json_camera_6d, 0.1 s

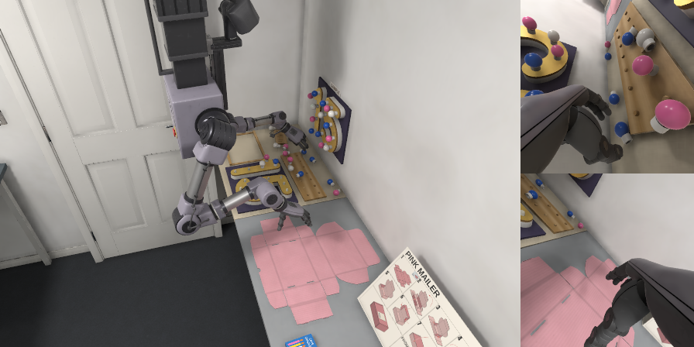R 133 208 1512, 6 84 54, 92 -25 29, 96, tips 15 -12 123, 26 105 124, 5 106 125, -16 106 122, -40 102 103. L 235 -159 2128, 45 45 77, -66 -41 63, 54, tips 15 -12 125, 24 -81 125, 5 -81 125, -11 -40 66, -27 -37 60. Base. Camera 2082, -2 -78 -63
{"right": {"position": [0.133, 0.208, 1.512], "rotation": [-0.383, -0.485, 0.787, 0.922, -0.254, 0.292], "gripper": 0.096, "thumb": [0.015, -0.012, 0.123], "index": [0.026, 0.105, 0.124], "middle": [0.005, 0.106, 0.125], "ring": [-0.016, 0.106, 0.122], "little": [-0.040, 0.102, 0.103]}, "left": {"position": [0.235, -0.159, 2.128], "rotation": [-0.602, 0.791, -0.112, -0.657, -0.411, 0.632], "gripper": 0.054, "thumb": [0.015, -0.012, 0.125], "index": [0.024, -0.081, 0.125], "middle": [0.005, -0.081, 0.125], "ring": [-0.011, -0.040, 0.066], "little": [-0.027, -0.037, 0.060]}, "base": [0.000, 0.000, 0.000]}

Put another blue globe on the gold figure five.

{"right": {"position": [0.133, 0.208, 1.512], "rotation": [-0.383, -0.484, 0.787, 0.922, -0.254, 0.292], "gripper": 0.096, "thumb": [0.015, -0.012, 0.123], "index": [0.026, 0.105, 0.124], "middle": [0.005, 0.106, 0.125], "ring": [-0.016, 0.106, 0.122], "little": [-0.040, 0.102, 0.103]}, "left": {"position": [0.238, -0.154, 2.134], "rotation": [-0.617, 0.781, -0.099, -0.637, -0.422, 0.645], "gripper": 0.054, "thumb": [0.015, -0.012, 0.125], "index": [0.024, -0.081, 0.125], "middle": [0.005, -0.081, 0.125], "ring": [-0.012, -0.040, 0.065], "little": [-0.027, -0.037, 0.060]}, "base": [0.000, 0.000, 0.000]}
